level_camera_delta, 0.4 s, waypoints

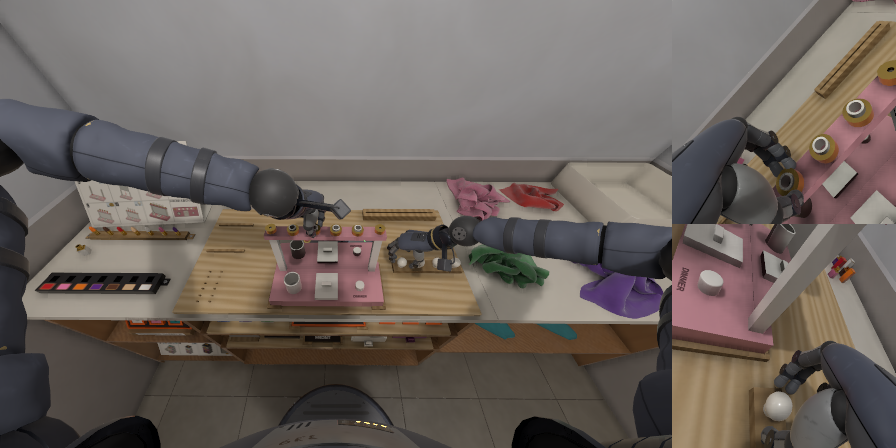R 210 601 384, 0 100 0, -87 0 50, 42, tips 15 18 124, 24 75 125, 7 76 125, -10 40 66, -22 39 60. L -53 414 361, 0 100 2, -26 2 -96, 21, tips 17 -30 124, 23 -65 125, 6 -67 125, -10 -43 56, -22 -42 51. Base. Head 0 48. Camera 1455, 0 74 67, 100 0 0

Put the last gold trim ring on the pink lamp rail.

R500500500500501500489t500506500i500495500m500495500r500500500l500500500 L500500500500501500502t500502500i500498500m500498500r500501500l501501501 B500500500
